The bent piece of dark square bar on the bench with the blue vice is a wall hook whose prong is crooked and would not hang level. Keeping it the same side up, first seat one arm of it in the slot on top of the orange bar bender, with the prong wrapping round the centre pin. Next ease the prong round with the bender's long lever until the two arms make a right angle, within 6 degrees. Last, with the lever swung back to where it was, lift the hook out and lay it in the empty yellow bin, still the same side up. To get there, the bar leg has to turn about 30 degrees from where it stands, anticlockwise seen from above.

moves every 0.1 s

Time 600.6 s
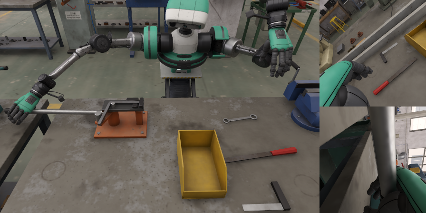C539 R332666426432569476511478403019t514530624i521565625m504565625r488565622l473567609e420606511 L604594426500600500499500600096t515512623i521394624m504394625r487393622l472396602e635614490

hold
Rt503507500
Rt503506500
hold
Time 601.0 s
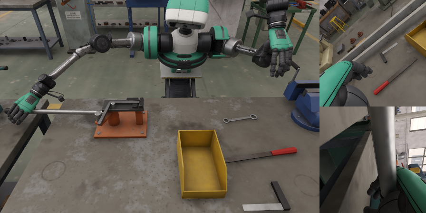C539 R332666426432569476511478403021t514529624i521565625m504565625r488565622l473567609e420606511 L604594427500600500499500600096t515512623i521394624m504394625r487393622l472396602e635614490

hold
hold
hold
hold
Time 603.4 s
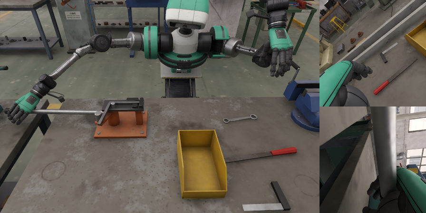C539 R333666426431568475511477403022t516528625i521565625m504565625r488565622l473567609e419607512 L604594427500600499499501600096t515512623i521394624m504394625r487393622l472396602e635614490

Rt502510498
hold
hold
R511501482t501509499
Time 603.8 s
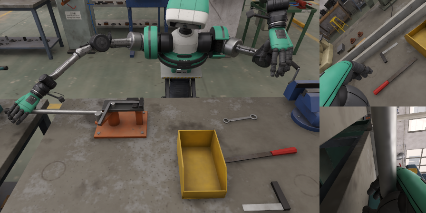C539 R332665426430567475512477403020t516529624i521565625m504565625r488565622l473567609e419607513 L604594427500600499499501600096t515512623i521394624m504394625r487393622l472396602e635614490

hold
hold
Rt500509499
R511501483
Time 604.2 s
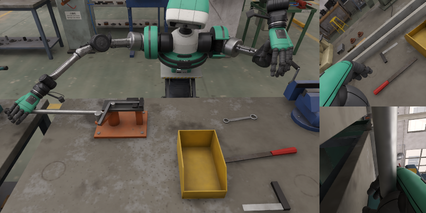C539 R332665426430567475512476404022t516528624i521565625m504565625r488565622l473567609e418608513 L604594427500600499499501600096t515512623i521394624m504394625r487393622l472396602e635614490

Rt500510499
hold
hold
R511501483t500511499
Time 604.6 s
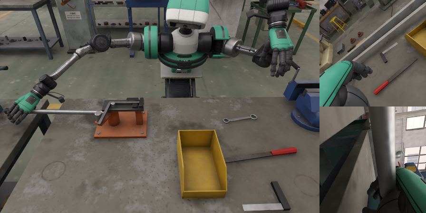C539 R332665426431568475509474404023t516527625i521565625m504565625r488565622l473567609e418608514 L604594427500600499499501600096t515512623i521394624m504394625r487393622l472396602e635614490

R500504495501500500500r500501500l500501500
hold
hold
R506506494t500505499
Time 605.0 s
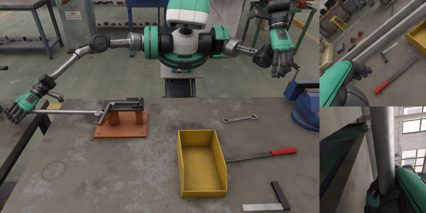C539 R332665426432567471513472405017t513533624i521565625m504565625r488566622l473568609e417609515 L605595426500600500498500600096t515512623i521394624m504394625r487393622l472396602e635614490

R503504493t502503499 L498502496
R502503494505505501500
R501502494508508501500t503500500
R500501494509510501500t503499500 L500500498
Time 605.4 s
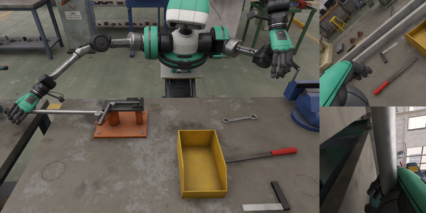C539 R332666427432569478508477403016t514534624i521565625m504565625r488566622l473568609e419606512 L604595426500600500499500600096t515512623i521394624m504394625r487393622l472396602e635614490

R500500494t503499501
R500499493t502500500
Rt501501500 L499501497
R501500494
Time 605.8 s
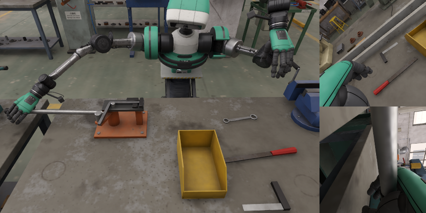C539 R331666427430569483505481402021t517529624i521565625m504565625r488566622l473568609e420606510 L605595426500600500499500600096t515512623i521394624m504394625r487393622l472396602e635614490

Rt499502500
Rt498503500
R503501494 L499502497
Re509495488 L499505496e501504499
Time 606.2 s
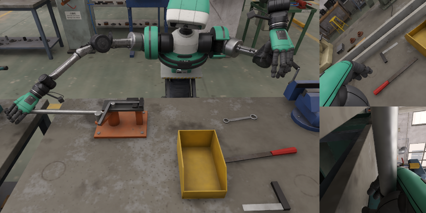C539 R331666427429568482505480402023t517527625i521565625m504565625r488566622l473568609e420606511 L605595426500600500499500600096t515512623i521394624m504394625r487393622l472396602e635614490

R503500495t498504499 L499510496e502507498
R503500495503503498500t498505499e510495488 L499515495501500500500e503512497
Re510496488 L499516496e503513497
Re512497487 L499518497e504516497
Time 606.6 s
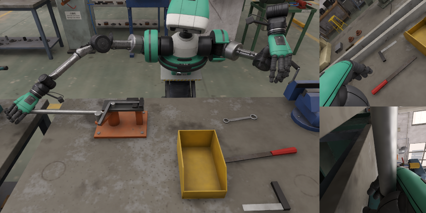C539 R331666427429568483505480402022t515528624i521565625m504565625r488566622l473568609e420606511 L604601425500600501499499600096t515512623i521394624m504394625r487393622l472396602e636619489

Rt499504500e513498485 L499518497e506517497
Re515500483 L500522496e506519496
Re516500482 L500521496501500500500e506519496
Re516502483 L499519498e506517496
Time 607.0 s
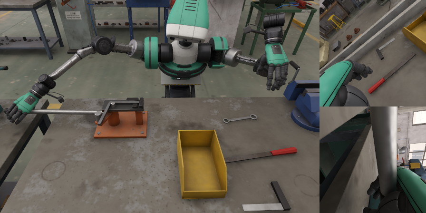C539 R331666427430569482505480402022t514528625i521565625m504565625r488566622l473568609e422608509 L604609425500600501499499600096t515512623i521394624m504394625r487393622l472396602e639627487

R502500495t500505499e516503483 L499518499e506517497
Rt501505499e516504483 L500516498500500500500e505515497
R502500495e514503484 L500512498e504511498
R502501495e512503485 L500509499e503509499
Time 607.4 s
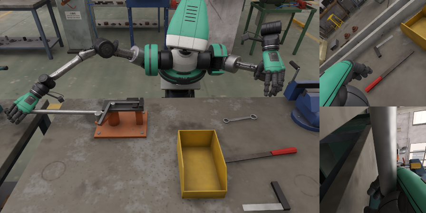C539 R331666427430569482505480402020t514530624i521565625m504565625r488566622l473568609e425611506 L604616425500600501499499600096t515512623i521394624m504394625r487393622l472396602e641633486

Rt502503500e510501487 L499504500
L499502500500500500500
hold
L501501498
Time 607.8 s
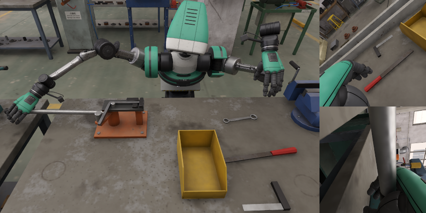C539 R331666427430569483505480402020t515529624i521565625m504565625r488566622l473568609e427611505 L604616426500600500499500600096t515512623i521394624m504394625r487393622l472396602e641634486

Rt501503500
hold
hold
Rt502503500
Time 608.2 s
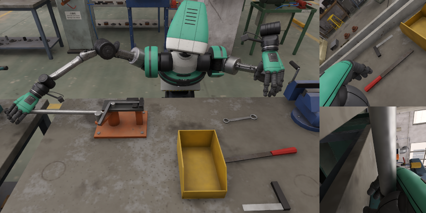C539 R331666427430569483505481402021t515529625i521565625m504565625r488566622l473568609e427611505 L604616426500600500499500600096t515512623i521394624m504394625r487393622l472396602e641634486

R502501494501502500500
hold
hold
Rt501503499 L499501498500500500500
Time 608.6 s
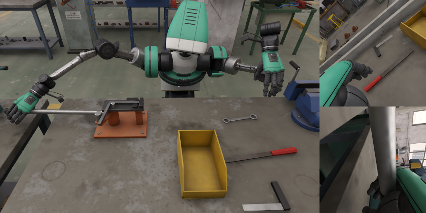C539 R331666427430569482505480402021t516529625i521565625m504565625r488566622l473568609e426611506 L604616426500600500499500600096t515512623i521394624m504394625r487393622l472396602e641634486

R502501494
hold
R502501494t500503500
hold
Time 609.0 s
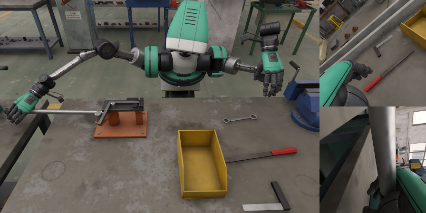C539 R331666427430569482505480402021t516529624i521565625m504565625r488566622l473568609e426612506 L604616426500600500499500600096t515512623i521394624m504394625r487393622l472396602e641634486

hold
R503501494
R503501493
hold
